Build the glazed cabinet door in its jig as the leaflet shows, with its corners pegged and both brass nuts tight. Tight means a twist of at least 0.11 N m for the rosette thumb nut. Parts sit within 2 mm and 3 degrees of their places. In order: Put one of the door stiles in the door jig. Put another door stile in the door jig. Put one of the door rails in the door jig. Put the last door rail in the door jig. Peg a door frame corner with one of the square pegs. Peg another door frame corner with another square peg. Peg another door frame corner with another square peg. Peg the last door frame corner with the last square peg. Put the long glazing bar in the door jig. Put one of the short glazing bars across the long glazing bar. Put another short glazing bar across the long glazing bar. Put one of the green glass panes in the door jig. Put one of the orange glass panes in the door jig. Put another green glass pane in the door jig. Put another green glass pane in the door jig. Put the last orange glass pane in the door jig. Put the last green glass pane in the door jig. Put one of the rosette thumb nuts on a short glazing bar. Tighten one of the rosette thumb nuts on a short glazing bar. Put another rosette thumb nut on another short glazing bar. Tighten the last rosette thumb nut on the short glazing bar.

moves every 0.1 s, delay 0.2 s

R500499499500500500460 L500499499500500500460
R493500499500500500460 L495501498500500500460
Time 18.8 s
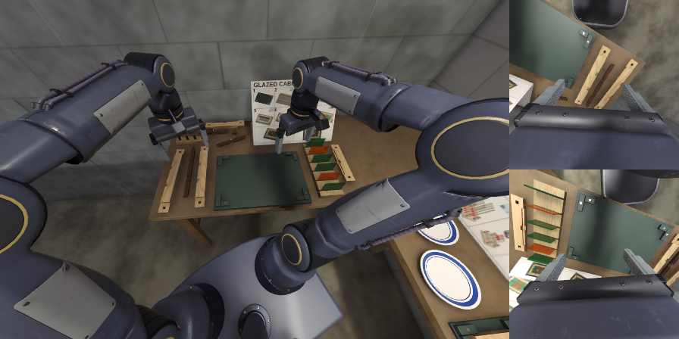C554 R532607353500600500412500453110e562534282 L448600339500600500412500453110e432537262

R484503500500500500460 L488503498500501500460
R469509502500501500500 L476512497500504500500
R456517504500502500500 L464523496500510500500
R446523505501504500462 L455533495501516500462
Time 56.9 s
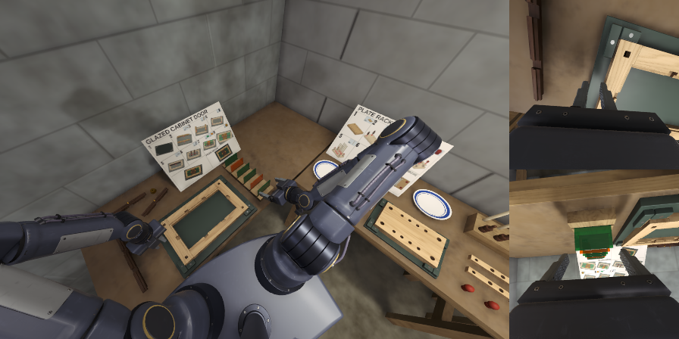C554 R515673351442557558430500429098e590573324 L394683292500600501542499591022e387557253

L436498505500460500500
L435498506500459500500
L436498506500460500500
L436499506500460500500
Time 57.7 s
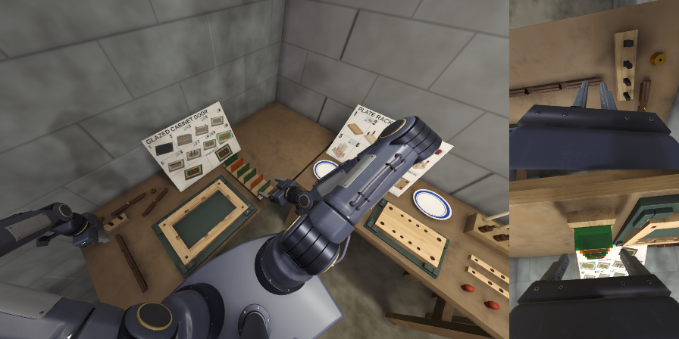C554 R515673351442557558430500429098e590573324 L341682297501600500439500579022e375570250

L463503503500494501500
L481502502
L493500500
hold
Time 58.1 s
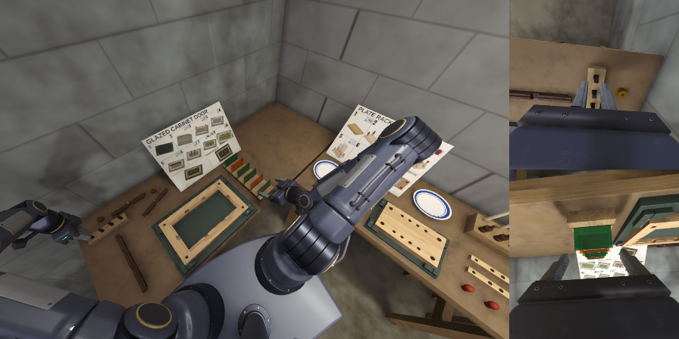C554 R515673351442557558430500429098e590573324 L325684298501600500428500570022e371581253

hold
hold
hold
hold
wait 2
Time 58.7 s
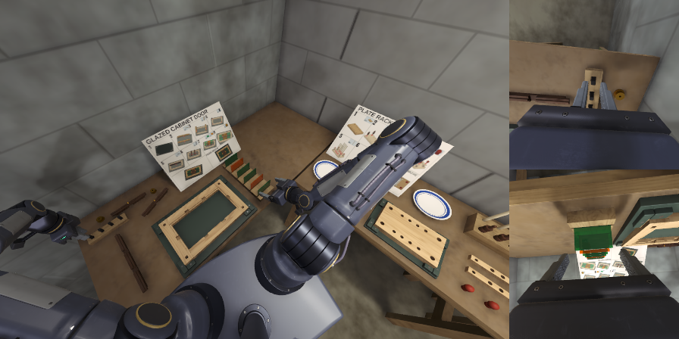C554 R515673351442557558430500429098e590573324 L324683298500600500429500570022e371581253

L502507499
L503514499500501500500
L502515499
L501510500
hold
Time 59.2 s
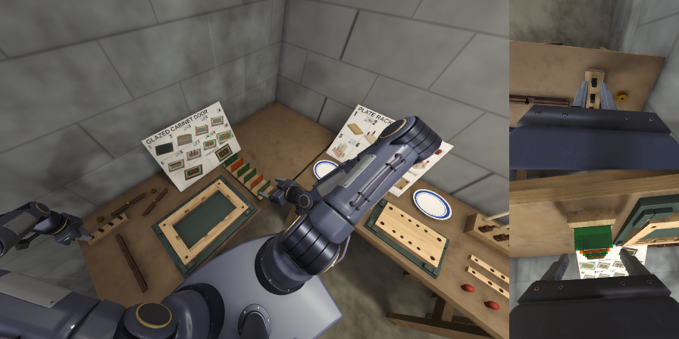C554 R515673351442557558430500429098e590573324 L325689298500600500429500571022e370583253

hold
L501499499500500500478
hold
hold
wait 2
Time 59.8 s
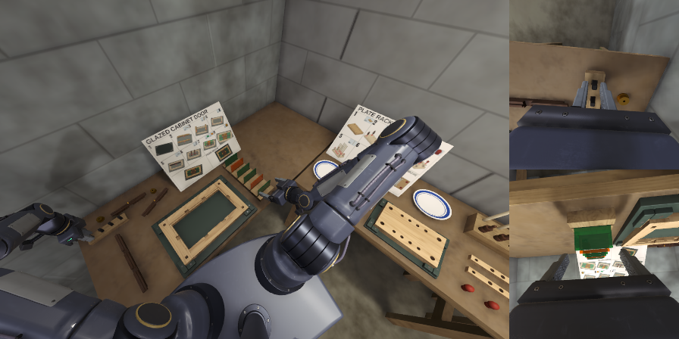C554 R515673351442557558430500429098e590573324 L325689298500600500429500571022e370584254

hold
hold
hold
L500496500
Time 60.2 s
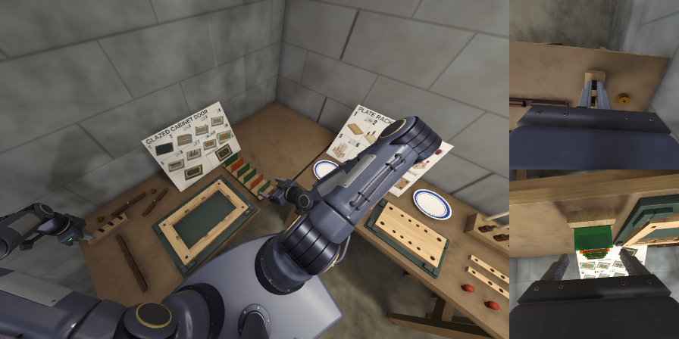C554 R515673351442557558430500429098e590573324 L325689298500600500429500571009e370584254

L500493500
L500490499
L503488498
L512486497
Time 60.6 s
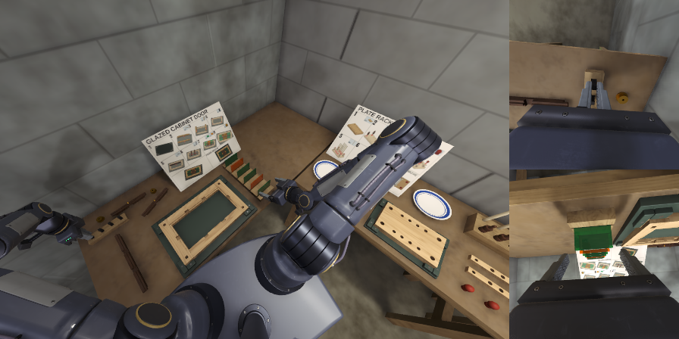C554 R515673351442557558430500429098e590573324 L325687298500600500429500571009e370583253

L525486496
L542487493
L557489491
L566490492
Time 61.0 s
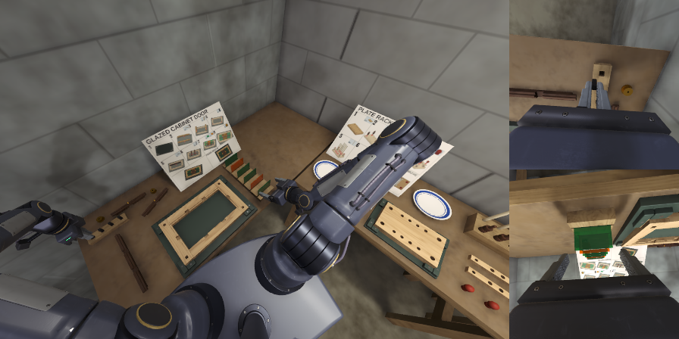C554 R515673351442557558430500429098e590573324 L338681296500600500429500571009e374573251

L568492495
L569494503
L569496509
L565497518
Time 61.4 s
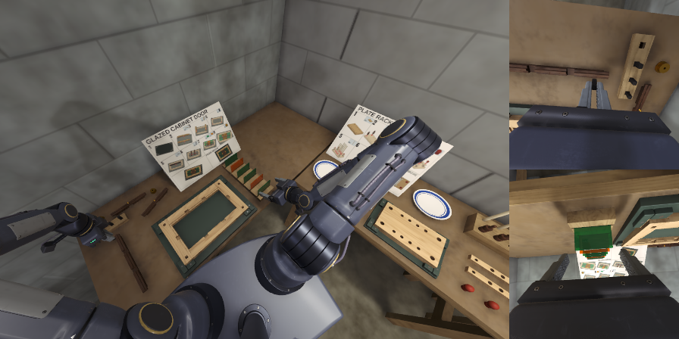C554 R515673351442557558430500429098e590573324 L366678296499600500429499571009e384559251

L563498524
L558500526
L552502524
L537504518
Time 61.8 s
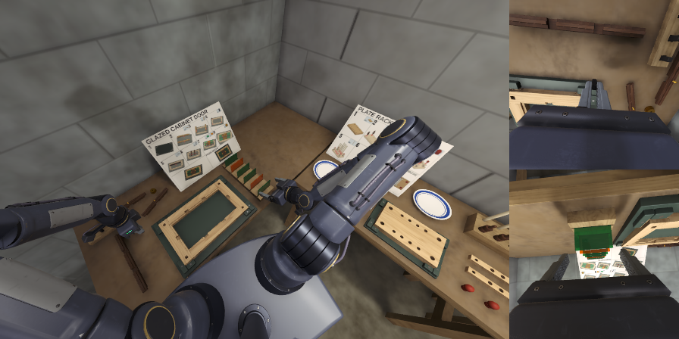C554 R515673351442557558430500429098e590573324 L392678306499600500429500571009e394554261

L524505511
L511503504
L503501501
hold
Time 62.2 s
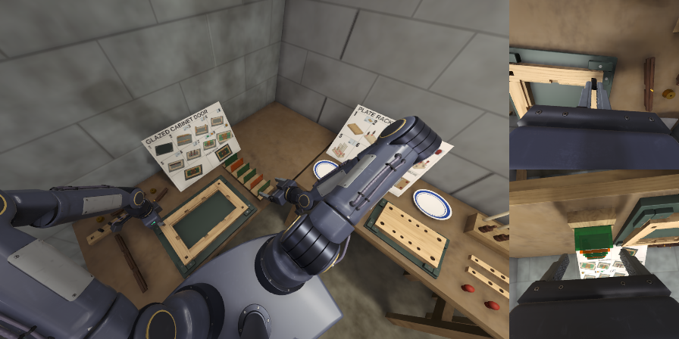C554 R515673351442557558430500429098e590573324 L401680310500600500429500571009e399555269

L500500499
hold
L500502498
L500504499501500500500
L500505499
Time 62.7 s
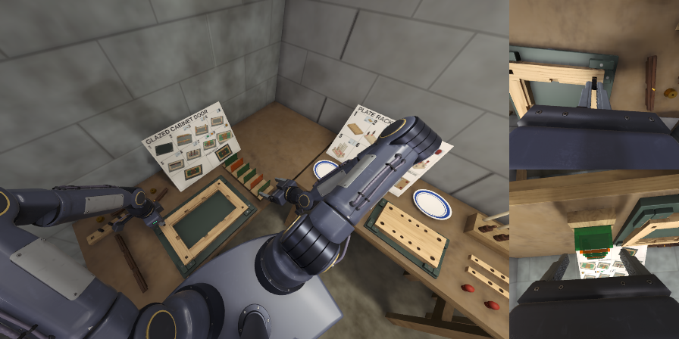C554 R515673351442557558430500429098e590573324 L401681310500600500429500571009e399555269

L500505499
L499505499
L499505499
L500507499
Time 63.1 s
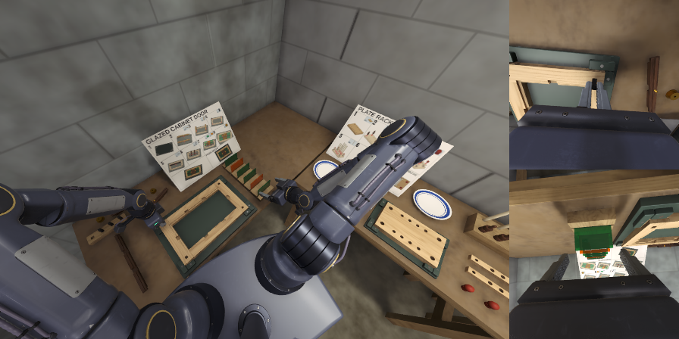C554 R515673351442557558430500429098e590573324 L401683310500600501429500571009e398556270

L500506499
L500505499
L500505499
L500506499
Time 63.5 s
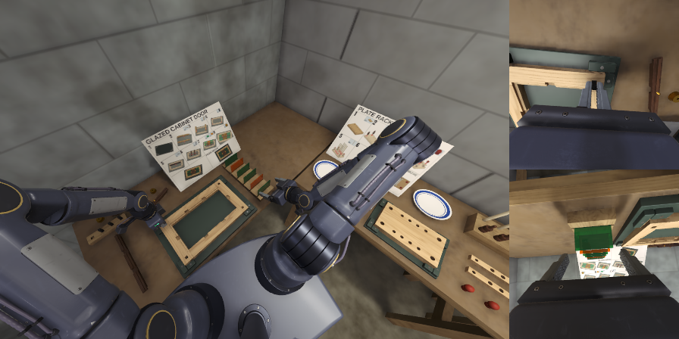C554 R515673351442557558430500429098e590573324 L401685310500600501429499571009e398558272

L500504499
L500502499
hold
hold
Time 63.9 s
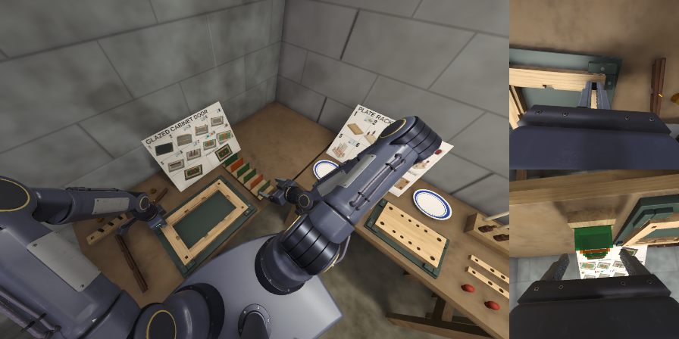C554 R515673351442557558430500429098e590572324 L401687310500600501429500571009e398559273

L500500499
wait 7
L500499499500500500511
hold
hold
L500500499
hold
hold
L500499499
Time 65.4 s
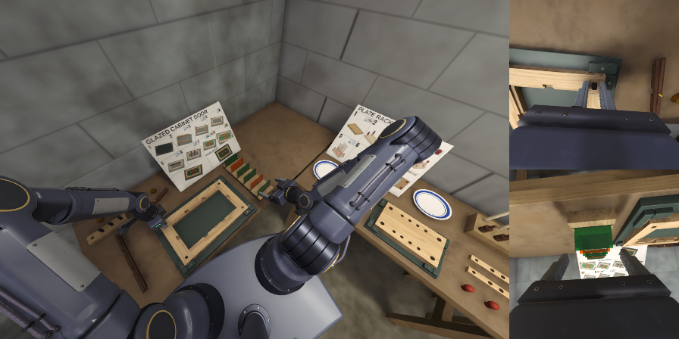C554 R515673351442557558430500429098e590572324 L401687310500600501429500571020e398559273

L500495499
L500491499
L500488499
L498487499
L487488498
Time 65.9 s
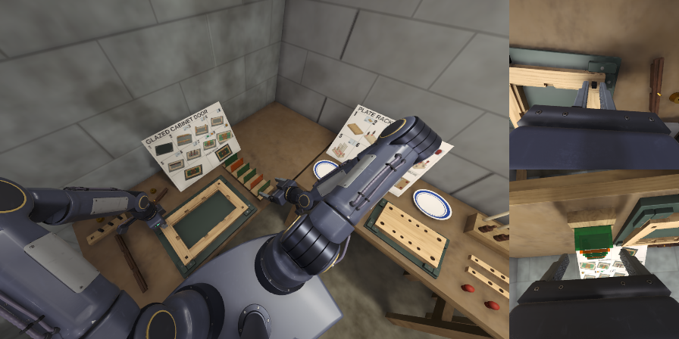C554 R515673351442557558430500429098e590573324 L401684310500600501429499571020e398557271

L474491497
L456494496
L441497495
L433499494
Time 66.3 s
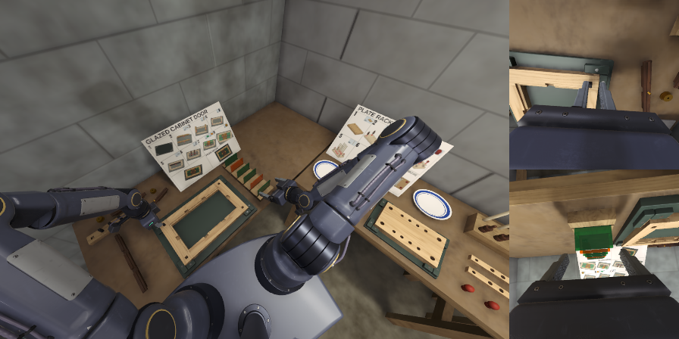C554 R515673351442557558430500429098e590573324 L393680310500600501429500571020e394557265

L432501494
L431502494
L432503494
L434503494
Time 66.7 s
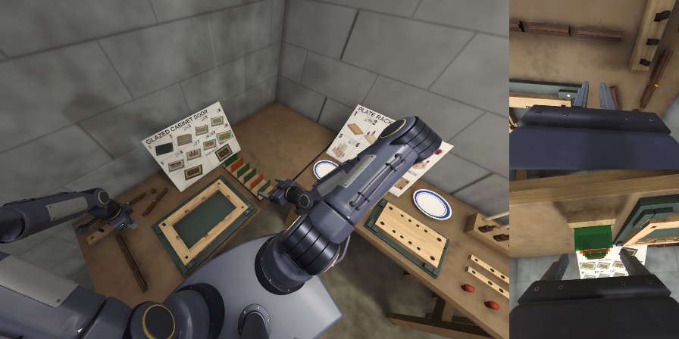C554 R515673351442557558430500429098e590573324 L365680308500600500429500571020e383564258

L438504495
L452505496
L467506497
L483504498
